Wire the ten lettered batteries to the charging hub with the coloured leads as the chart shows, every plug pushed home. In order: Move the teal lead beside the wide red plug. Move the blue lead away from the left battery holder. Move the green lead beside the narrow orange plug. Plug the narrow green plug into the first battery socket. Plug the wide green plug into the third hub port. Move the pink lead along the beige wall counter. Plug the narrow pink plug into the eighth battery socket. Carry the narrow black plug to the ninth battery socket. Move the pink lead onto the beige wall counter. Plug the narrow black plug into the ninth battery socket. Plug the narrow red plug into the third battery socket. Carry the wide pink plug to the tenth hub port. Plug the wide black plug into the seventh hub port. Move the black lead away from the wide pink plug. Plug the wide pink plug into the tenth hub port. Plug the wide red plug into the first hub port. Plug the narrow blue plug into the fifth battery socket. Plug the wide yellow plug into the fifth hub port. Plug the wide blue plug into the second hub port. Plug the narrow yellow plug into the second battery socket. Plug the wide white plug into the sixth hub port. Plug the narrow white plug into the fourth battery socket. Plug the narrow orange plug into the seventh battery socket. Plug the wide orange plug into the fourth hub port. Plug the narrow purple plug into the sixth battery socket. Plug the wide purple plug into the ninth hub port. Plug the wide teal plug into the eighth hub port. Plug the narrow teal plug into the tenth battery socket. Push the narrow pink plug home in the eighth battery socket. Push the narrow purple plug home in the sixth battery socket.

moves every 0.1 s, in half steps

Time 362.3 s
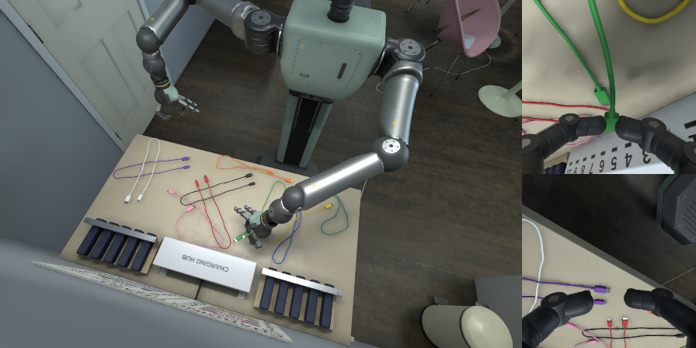C562 R420710429510597478591500542025t500478629i523602629m500520631r477599632e444622510 L504725306458590490534505406007t500514629i523397629m500490630r477397628e599638341

L523376497500476500500
L542380492500472500500e547432487
L574404481500470500500e565444488
L599430475502468500500e580458490
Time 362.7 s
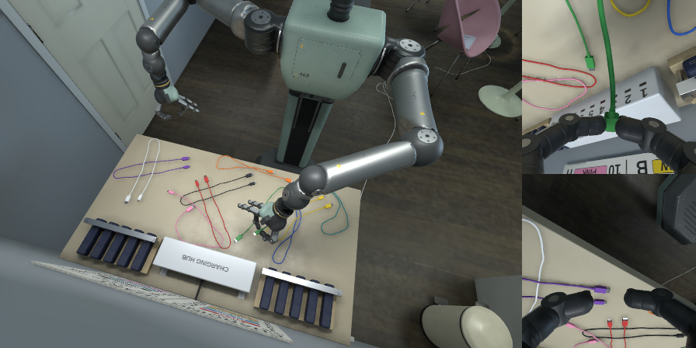C562 R419710429510597478591500542025t500478629i523602629m500520631r477599632e444622510 L516702303462590481554505416007t500514629i523397629m500490630r477396628e611624337

L616458471502466500500
L622476468500464500500
L624490469500464498500
L625496467500464498500
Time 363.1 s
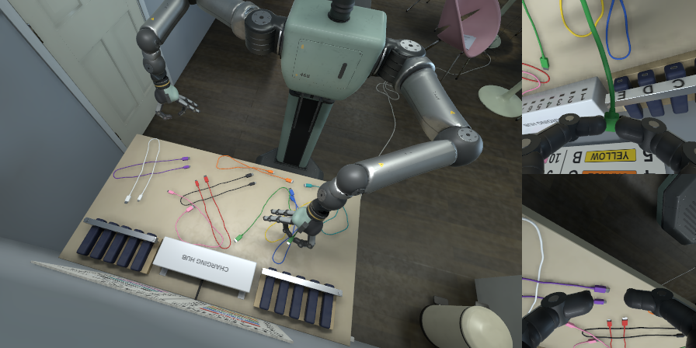C562 R420710429510597478591500542025t500478629i523602629m500520631r477599632e444622510 L542698295468590471575505434007t500514629i523397629m500490630r477396628e632621337

L625506467500464498500e579502512
L624522469500464498500e574508516
L618542470500466500500e566516516
L610562472500468500500
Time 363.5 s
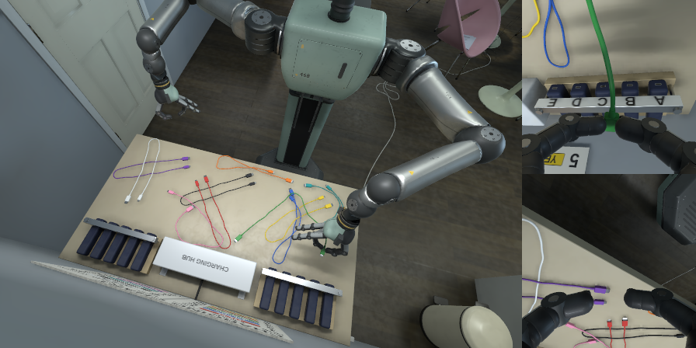C562 R420710429510597478591500542025t500478629i523602629m500520631r477599632e444622510 L568705288477590464589505456007t500514629i523397629m500490630r477396628e650623340

L589580473500472498500
L569598470500476498500
L540602466498484500500
L514590464498492500500
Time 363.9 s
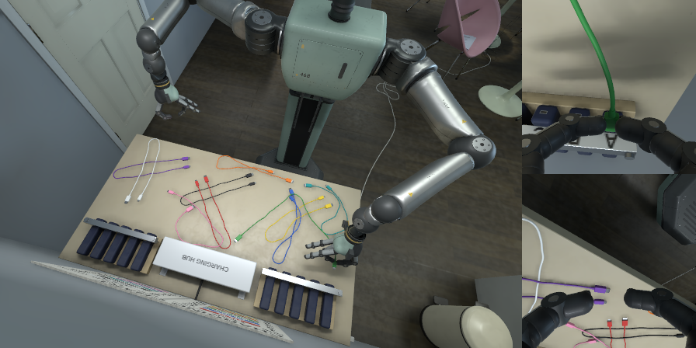C562 R420710429510597478591500542025t500478629i523602629m500520631r477599632e444622510 L580725280484591461595504470007t500514629i523397629m500490630r477396628e654633342

L499566465498496500500
L493538469
L495514483
L501504496500500500500
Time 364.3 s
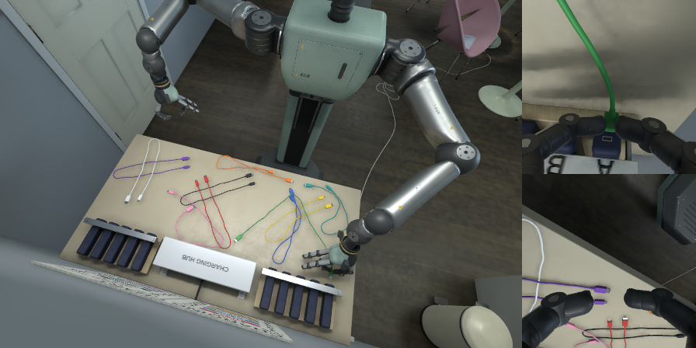C562 R420710429510597478591500542025t500478629i523602629m500520631r477599632e444622510 L579733274484591460596504471007t500514629i523397629m500490630r477396628e648639340

hold
hold
hold
hold
L497498491
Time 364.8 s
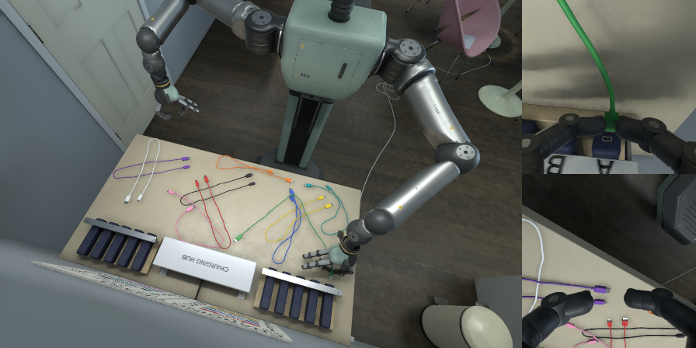C562 R420710429510597478591500542025t500478629i523602629m500520631r477599632e444622510 L579733274485591461596504471007t500514629i523397629m500490630r477396628e648639340

L493498483e477496492
L495498483
L498498488
L500500490
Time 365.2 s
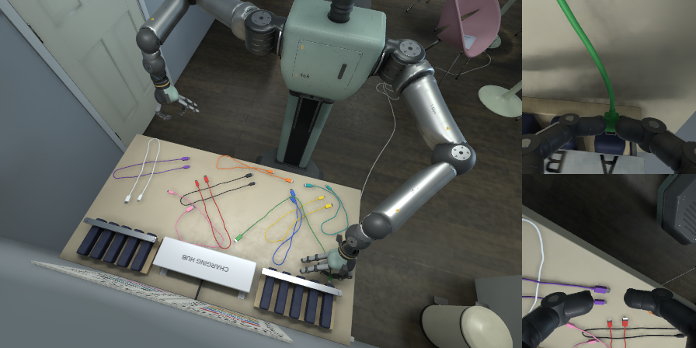C562 R420710429510597478591500542025t500478629i523602629m500520631r477599632e444623510 L577733270485591461596504471007t500514629i523397629m500490630r477396628e645638339

L501500492
L501498496
L498498498
L501498496
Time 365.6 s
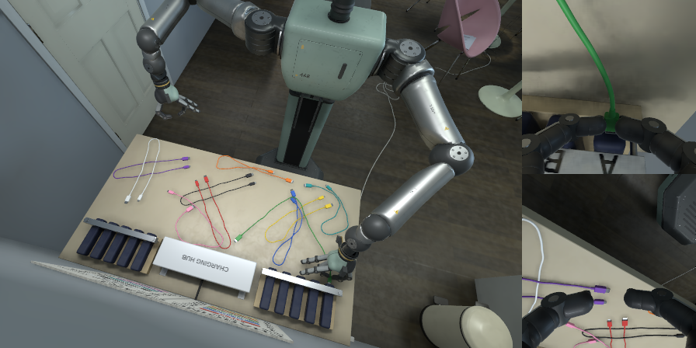C562 R420710429510597478591500542025t500478629i523602629m500520631r477599632e444623510 L577733269485591461596504471007t500514629i523397629m500490630r477396628e643639339

L503498496
L503496492500504502500
L502496488500508502500
L499496482498506500500
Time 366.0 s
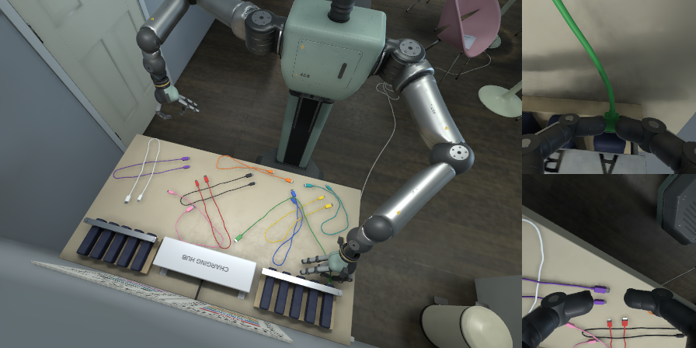C562 R420710430510597478591500542025t500478629i523602629m500520631r477599632e444623510 L577733269483591462594504467007t500514629i523397629m500490630r477396628e643639339

L497496479
L495494479
L497496483500500502500
hold
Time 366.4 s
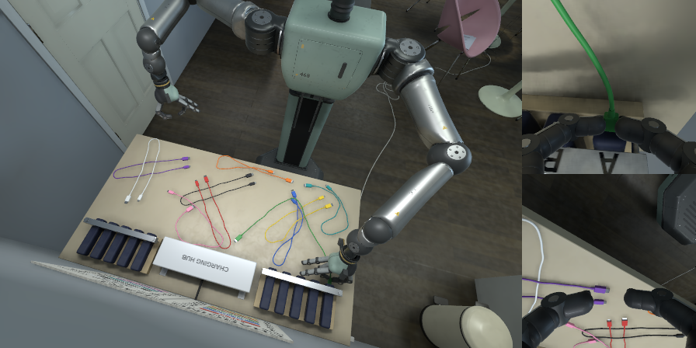C562 R420710430510597478591500542025t500478629i523602629m500520631r477599632e444623510 L577733268483591462594504467007t500514629i523397629m500490630r477396628e642639339

L498496486
L498496488
L499496492
hold
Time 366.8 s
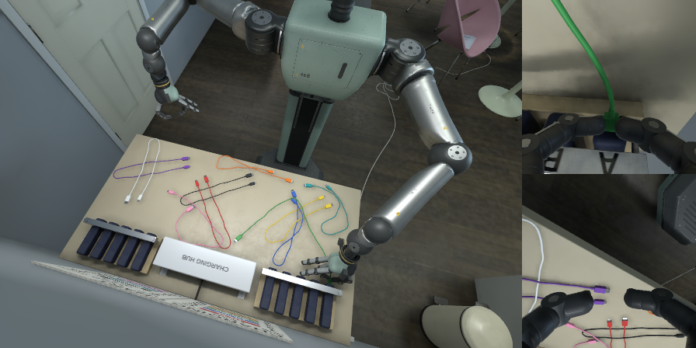C562 R420710429510597478591500542025t500478629i523602629m500520631r477599632e444623510 L577733268483591462594504467007t500514629i523397629m500490630r477396628e642639339

hold
hold
R510480487e495482491 L499496494t500490494m500516491
R521464469500502500500e490468486 L500496498t500500499m500501500
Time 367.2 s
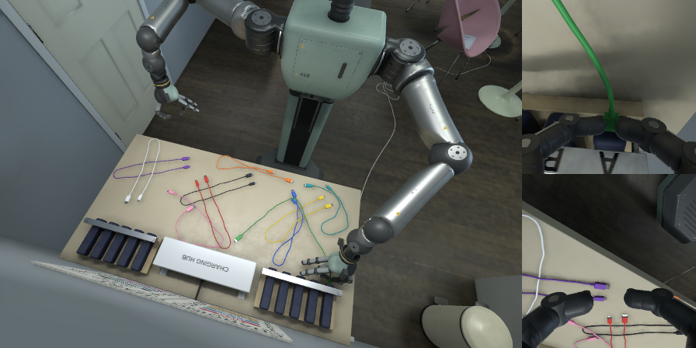C562 R421707427510597478591500542025t500478629i523602629m500520631r477599632e443621509 L577733268483591462594504467007t500514629i523397629m500490631r477396628e642639339

R544478438500508500500e477476466 Lt500501500m500499500
R562504410498516498500 L502492498
R571516394496524497500 L509474505500502500500t500501500
R569518395494528497500 L524454518500504500500t500502500m500498500
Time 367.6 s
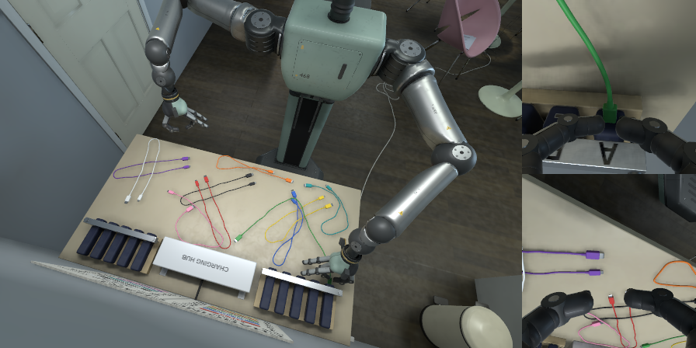C562 R433708407508596475596499529025t500478629i523602629m500520631r477600632e436620499 L578730268482591462594504466009t500515629i523397629m500489631r477396628e644638339

R573520396494530497500 L557450539502512498500t500505500m500494500
R572520400494532497500 L588460560505520497500t500508500m500491500r500501501
R573518396492536499500 L605468569507526495500t500506500e601468542
R570518398492538499500 L604476571509530493500e596468549
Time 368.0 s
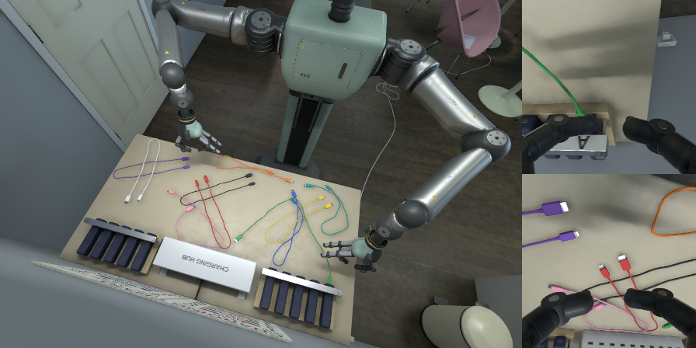C562 R448713384503595469600498503025t500478629i523602629m500520631r477600632e427626478 L596721281480592468588503452023t500521629i523397629m500481631r477397629e664631346

R571522394492538497500 L604476571509534493500e589476552
R569522395492538499500 L602476570507536491500e582478561
R571520396492538499500 L602474570507536491500
R568520399492538499500e519530351 L600476570507534491500
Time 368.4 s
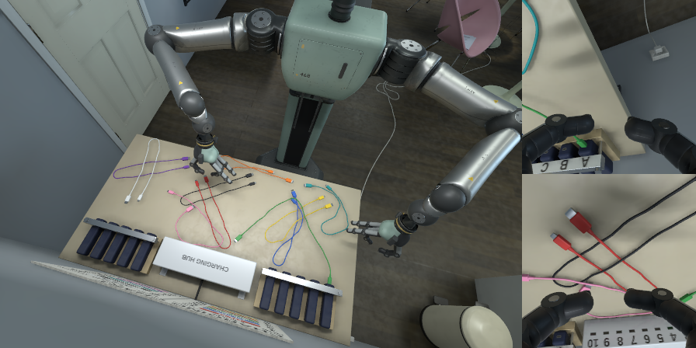C562 R463719360495593465597496475025t500478629i523602629m500520631r477600632e424635449 L618716296478595478573501431025t500523629i523397629m500480631r477397629e683625359

R569522397492538501500e534528345 L604476573507530491500
R569518395492536501500e552524346 L604474573505528491500
R569520397494532501500 L593476565503522492500
R569520393494532501500 L584480560503514496500
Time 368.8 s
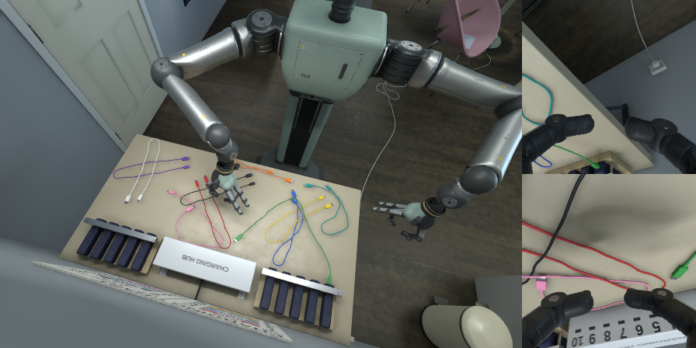C562 R478723336485592463587495451025t500478629i523602629m500520631r477600632e434640415 L639711310480597484559499419025t500523629i523397629m500480631r477397629e698625376

R568522399494528501500e588508374 L564484544502506498500
R569522397494524501500e595500385 L545488533502502498500
R561520404496516501500e591504407 L523492520
R551524421498508502500
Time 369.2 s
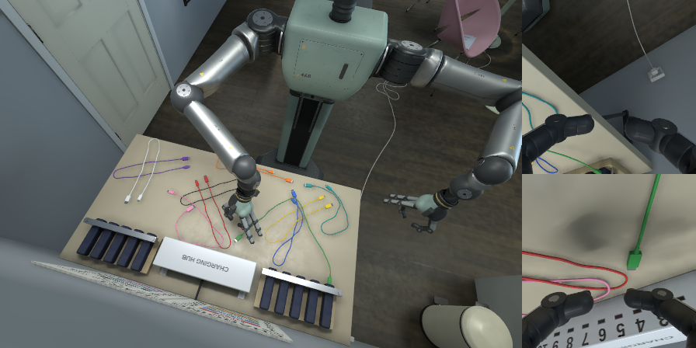C562 R492729314478591464578494438025t500478629i523602629m500520631r477600632e453642391 L648710316480597486557500418025t500523629i523397629m500480631r477397629e703626386

R535528443
R519530469
R504518490
hold
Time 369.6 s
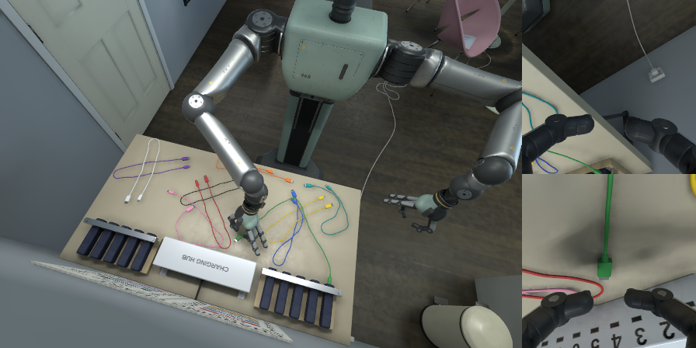C562 R496734308477590463578494438025t500478629i523602629m500520631r477600632e462645385 L648709316480597486557500418025t500523629i523397629m500480631r477397629e703626386

hold
L500498502
hold
hold
R497500504
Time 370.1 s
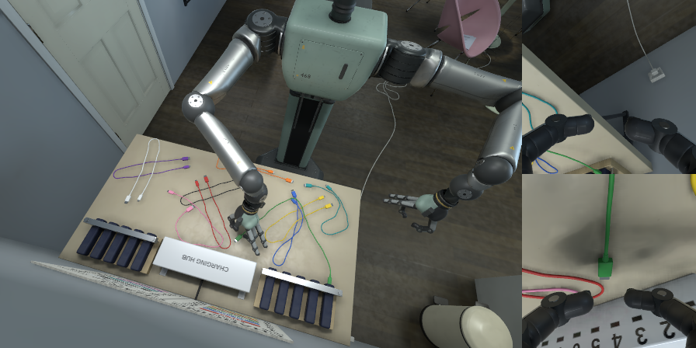C562 R496734308478590463578494438025t500478629i523602629m500520631r477600632e462645385 L648710316480597486557500418025t500523629i523397629m500480631r477397629e703626386

R495500505 L497496504
hold
hold
L498498502
hold
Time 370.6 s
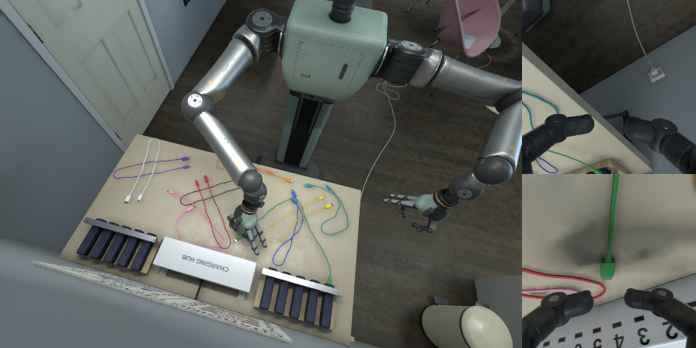C562 R495734308478590463578494438025t500478629i523602629m500520631r477600632e462645385 L648709316480597486557500418025t500523629i523397629m500480631r477397629e703626386

R500504500
R501518496500500498500
R499530496
R498538498
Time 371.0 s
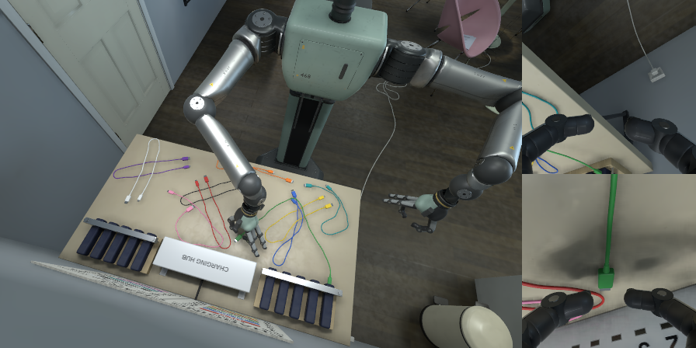C562 R495739307478591464578494438025t500478629i523602629m500520631r477600632e463647385 L648709316480597486557500418025t500523629i523397629m500480631r477397629e703626386

R498534498
R500522502
R500510502
R500502502
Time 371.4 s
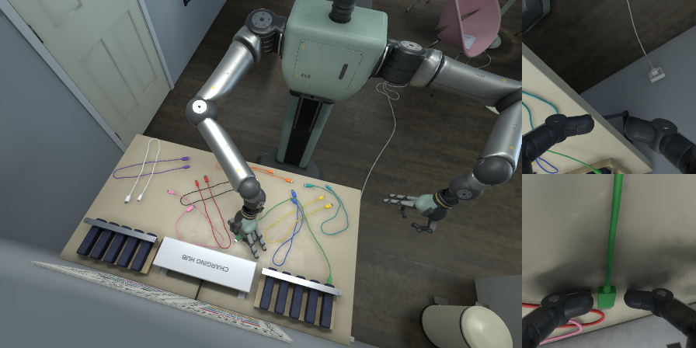C562 R495744307478590463578494438025t500478629i523602629m500520631r477600632e464650385 L648709316480597486557500418025t500523629i523397629m500480631r477397629e703626386

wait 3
Rt500503500m500497500r500503497
R497498504t500505500m500495500
hold
Rt500504500m500495500
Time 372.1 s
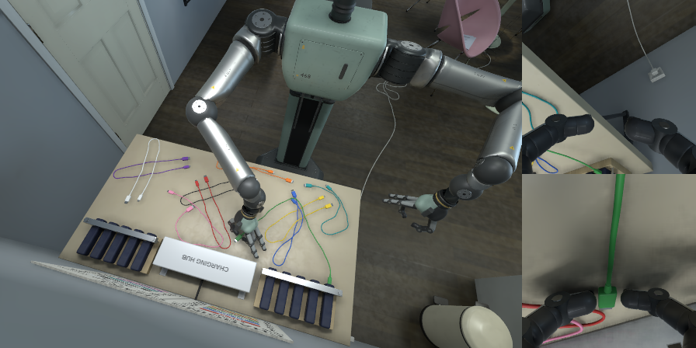C562 R495744307478590463578493438018t500481629i523602629m500517631r477599632e464650385 L648709316480597486557500418025t500523629i523397629m500480631r477397629e703626386

Rt500503500m500495500
Rt500503500m500495500
Rt500503500m500495500
Rt500504497i500498502m500491495r500503498
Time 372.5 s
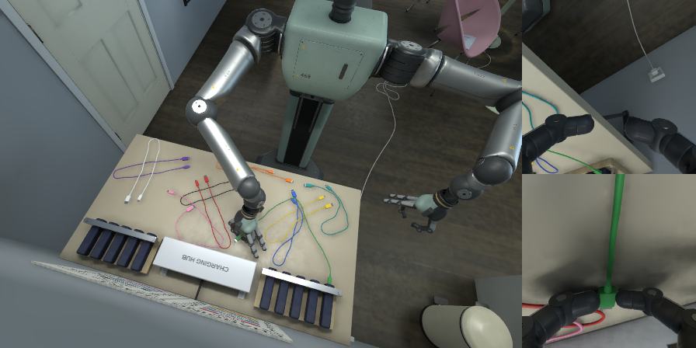C562 R495743307478590463578493438012t500483630i523602629m500513631r477599632e464650385 L648709316480597486557500418025t500523629i523397629m500480631r477397629e703626386

Rt500511492i500494505m500482487r500499500
Rt500517487m500474479r500496503
Ri500494505m500475481r500494505
Rt500518488i500494505m500474481r500494505
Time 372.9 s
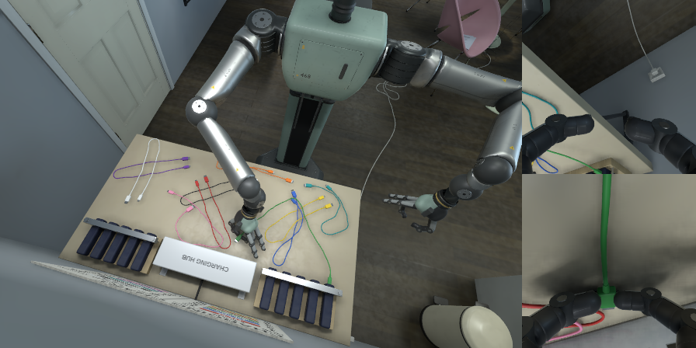C562 R495743307479590463578493438010t500484629i523599632m500512630r477596635e464650385 L648709316480597486557500418025t500523629i523397629m500480631r477397629e703626386

Ri500494505r500493505
Ri500494505r500494504
R497500504i500494505m500474481r500495503
Ri500492506r500494503
hold
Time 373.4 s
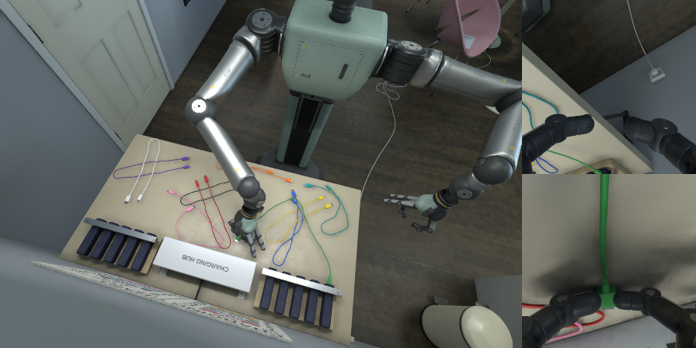C562 R495743307479590463578493438010t500484629i523597634m500511630r477588640e463650385 L648709316480597486557500418025t500523629i523397629m500480631r477397629e703626386

Rt500518487i500492506r500494503
Rr500494503
hold
Ri500492506r500495502
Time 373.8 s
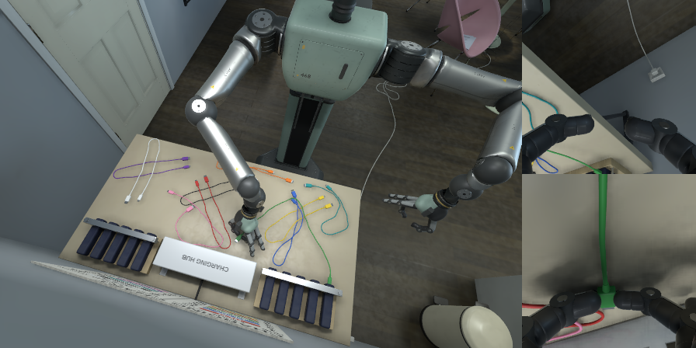C562 R496743307479590463578492438010t500484629i523596635m500511630r477580644e463650385 L648709316480597486557500418025t500523629i523397629m500480631r477397629e703626385

hold
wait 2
R497500504
R497498504
hold
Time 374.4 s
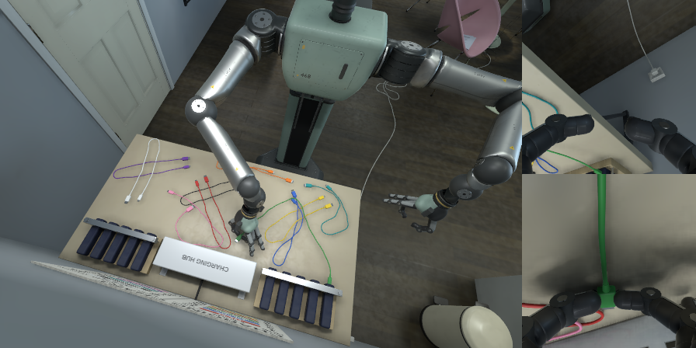C562 R496743307479590463578492438010t500484629i523595636m500512630r477578645e463650385 L648709316480597486557500418025t500523629i523397629m500480631r477397629e703626385

R495498503
R495496503
hold
R498498502
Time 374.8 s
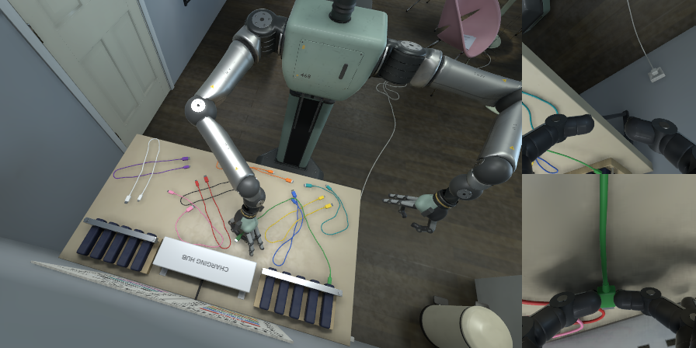C562 R495742307479591463578493438010t500484629i523593637m500512630r477578645e463650385 L648709316480597486557500418025t500523629i523397629m500480631r477397629e703626385

hold
hold
hold
hold
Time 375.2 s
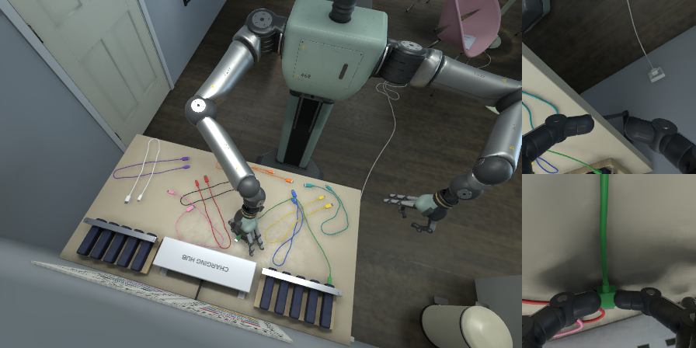C562 R495742307479590463578493438010t500484629i523593638m500512630r477578645e463650385 L648709316480597486557500418025t500523629i523397629m500480631r477397629e703626385

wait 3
Ri500509492r500513493
Ri500513489r500517490
Rr500517490
Ri500511490r500515489
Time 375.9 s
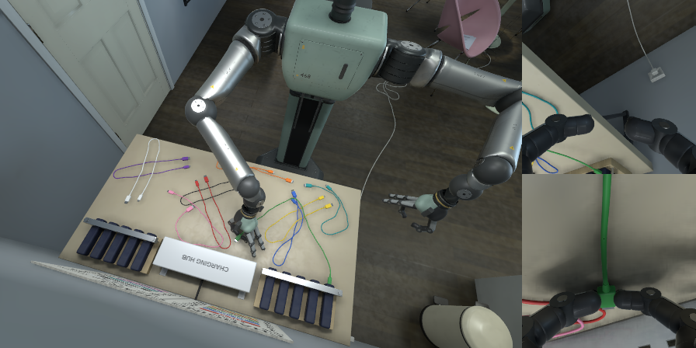C562 R495743307478591463578493438010t500484629i523601631m500512630r477592637e463650385 L648709316480597486557500418025t500523629i523397629m500480631r477397629e703626385

Ri500502498r500511492
Ri500497502r500508493
Ri500496504
Ri500496504
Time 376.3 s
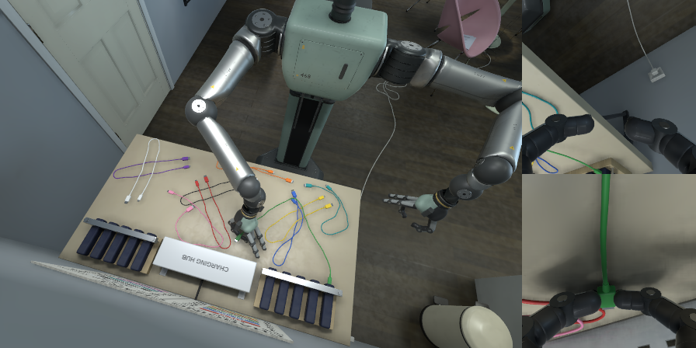C562 R495742307478590463578493438010t500484629i523602630m500512630r477602629e463650385 L648709316480597486557500418025t500523629i523397629m500480631r477397629e703626386

hold
hold
R508470513500506500500
R518440525500512500500
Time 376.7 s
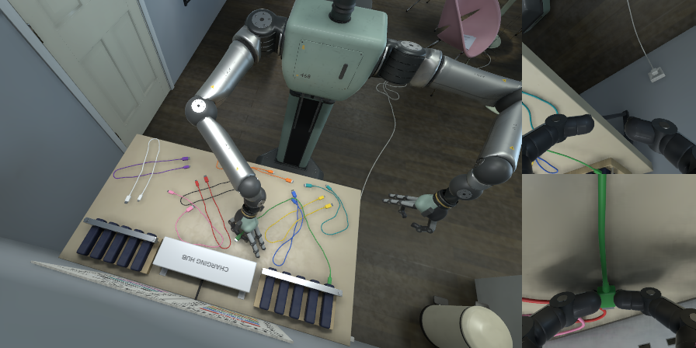C562 R496740308478591464577494436010t500484629i523600632m500512630r477603628e463649385 L648709316480597486557500418025t500523629i523397629m500480631r477397629e703626386

R522428530500514500500e508464485
R522432530500514500500e511444479
R520430529500516500500e514432478
R515430533500516500500e515432482
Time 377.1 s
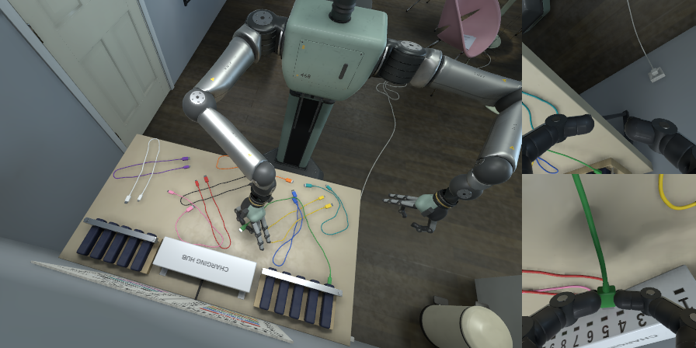C562 R501725314474590466570493429010t500484629i523599632m500512630r477603628e464638382 L648709316480597486557500418025t500523629i523397629m500480631r477397629e703626386

R511428534502514500500e512424486
R506428537502514500500e514416490 Le496496497
R504426539500514500500e513414496
R502426541500514500500e510414504
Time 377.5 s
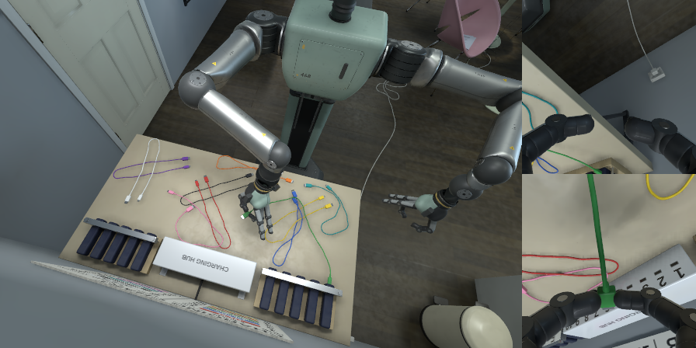C562 R503710321471590468562493422010t500484629i523599632m500512630r477603628e466620380 L648709316480597486557500418025t500523629i523397629m500480631r477397629e703626385

R500422542502514500500e515404508
R497422544502514500500e518396515
R497420546502516498500e520392525
R492422549502516498500e519394535
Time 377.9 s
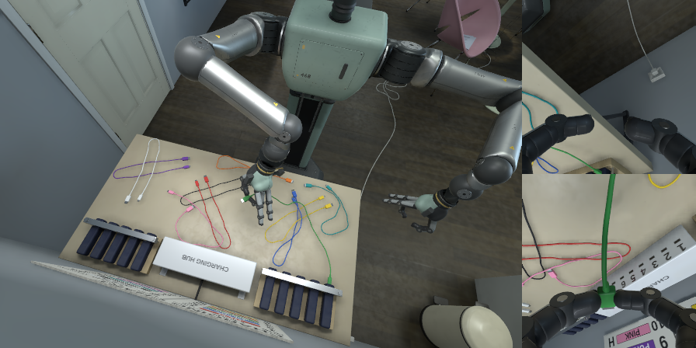C562 R503693330468590472553493416010t500484629i523599632m500512630r477603628e469598384 L648709316480597486557500418025t500523629i523397629m500480631r477397629e703626385

R478436561500516500500e509400546
R461458567500514500500e500412553
R446502562502508498500e481454544
R437542553502504498500e462502526
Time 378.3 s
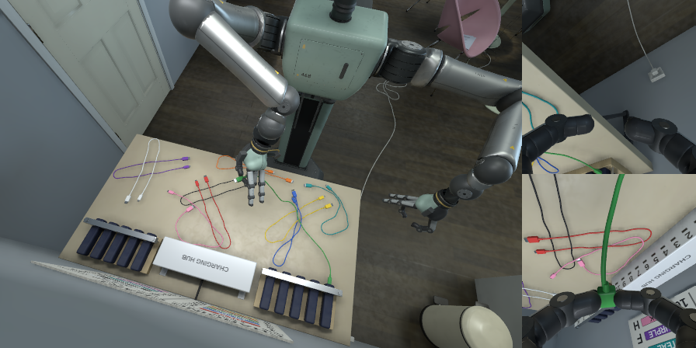C562 R496685344465590475545493411010t500484629i523599632m500512630r477603628e468580395 L648709316480597486557500418025t500523629i523397629m500480631r477397629e703626385

R432564544502500500500
R438570537502494500500e442552511
R447578528500488500500
R455584519500480500500
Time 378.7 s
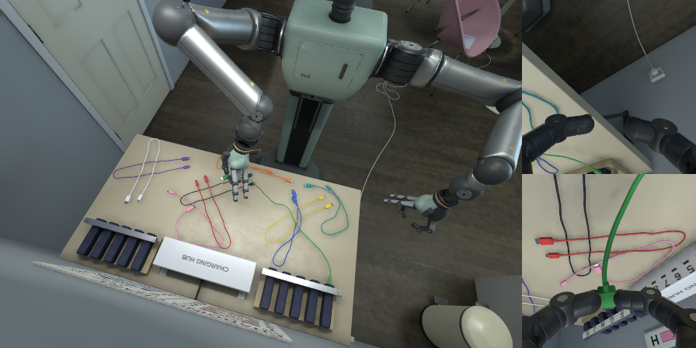C562 R482700351466591475548494413010t500484629i523599632m500512630r477603628e456590398 L648709316480597486557500418025t500523629i523397629m500480631r477397629e703626385

R466584509500474500500e439588513
R474586500500468500500e430612524
R477586494498468500500e434612534
R479576491498470500500e447594540
